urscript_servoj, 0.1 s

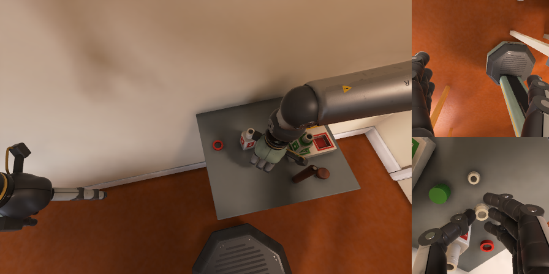R joints 109 29 -119 116 -65 6 39, 457 -125 93, 0 1 -100, -72 70 0, 15, tips 0 -15 144, 23 13 146, 0 17 147, -23 11 145. L joints -10 132 15 123 -65 34 -130, 411 380 277, 0 0 -100, 0 -100 0, 126, tips 0 76 145, 23 -74 147, 0 -74 147, -23 -74 147. Torso joints 692. Base. Camera 295 65 707, 41 -4 -91, -22 -97 -6
servoj([1.9032, 0.4982, -2.0736, 2.0263, -1.1332, 0.1117, 0.6819]) # right
rq_move(226) # right
set_thumb([0.000, -0.015, 0.144]) # right
set_index([0.023, 0.013, 0.146]) # right
set_middle([0.000, 0.017, 0.147]) # right
set_ring([-0.023, 0.011, 0.145]) # right
servoj([-0.1731, 2.2995, 0.2559, 2.1527, -1.1408, 0.5929, -2.2643]) # left
rq_move(0) # left
set_thumb([0.000, 0.076, 0.145]) # left
set_index([0.023, -0.074, 0.147]) # left
set_middle([0.000, -0.074, 0.147]) # left
set_ring([-0.023, -0.074, 0.147]) # left
set_torso([0.692])
set_base([0.000, 0.000, 0.0000])

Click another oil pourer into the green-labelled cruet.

servoj([1.9757, 0.6259, -2.0845, 2.0537, -1.1773, 0.1642, 0.5743]) # right
rq_move(255) # right
set_thumb([0.000, -0.009, 0.142]) # right
set_index([0.023, 0.014, 0.145]) # right
set_middle([0.000, 0.009, 0.145]) # right
servoj([-0.1726, 2.2995, 0.2552, 2.1517, -1.1414, 0.5928, -2.2655]) # left
